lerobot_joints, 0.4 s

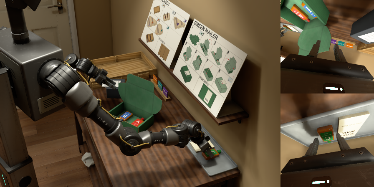R joints 25 25 16 60 -26 -56 26, 628 -577 826, 49 -20 -85, 38 92 0, 58. L joints 22 14 -21 105 -58 -51 59, 566 68 946, 58 -51 -64, 59 80 -11, 45. Torso joints 840. Base. Camera -452 -1229 1969, 58 61 -55, 72 -69 0
{"right_j1.pos": 25.1, "right_j2.pos": 24.8, "right_j3.pos": 16.3, "right_j4.pos": 60.2, "right_j5.pos": -25.6, "right_j6.pos": -56.4, "right_j7.pos": 26.3, "right_grip.pos": 53, "left_j1.pos": 21.6, "left_j2.pos": 14.0, "left_j3.pos": -21.3, "left_j4.pos": 105.5, "left_j5.pos": -57.5, "left_j6.pos": -50.8, "left_j7.pos": 58.8, "left_grip.pos": 41, "t1.pos": 840.1, "forward.pos": 0.0, "left.pos": 0.0, "turn_left.pos": 0.0}

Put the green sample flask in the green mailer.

{"right_j1.pos": 30.4, "right_j2.pos": 25.8, "right_j3.pos": 12.2, "right_j4.pos": 47.2, "right_j5.pos": -21.0, "right_j6.pos": -48.6, "right_j7.pos": 22.3, "right_grip.pos": 53, "left_j1.pos": 21.6, "left_j2.pos": 14.0, "left_j3.pos": -21.3, "left_j4.pos": 105.4, "left_j5.pos": -57.6, "left_j6.pos": -50.8, "left_j7.pos": 58.8, "left_grip.pos": 41, "t1.pos": 840.1, "forward.pos": -0.1, "left.pos": 0.0, "turn_left.pos": 0.0}
